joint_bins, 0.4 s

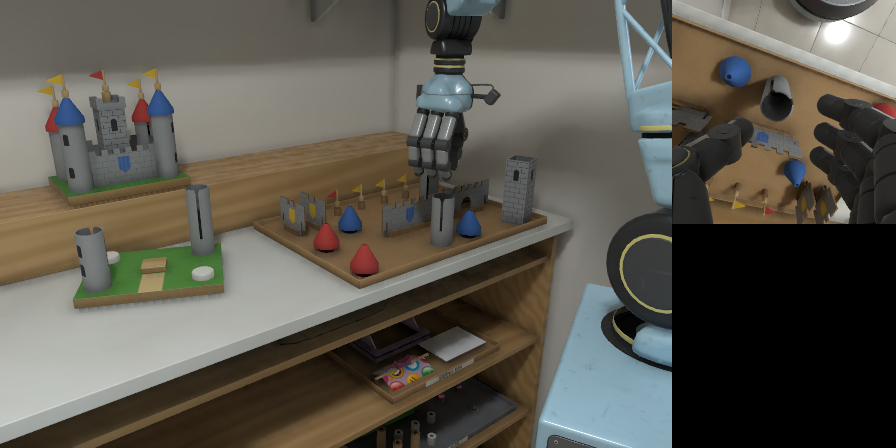R joints 27 11 -14 112 5 59 -126, 483 -339 181, 1 3 -100, 13 99 3, 60, tips 0 -43 176, 30 40 178, 0 41 178, -30 40 178. Torso joints 395. Camera 115 728 455, 47 -81 -34, -87 -50 -2

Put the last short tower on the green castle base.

125 134 122 135 132 116 122 101 128 128 128 128 128 128 128 128 128 128 128 128 128
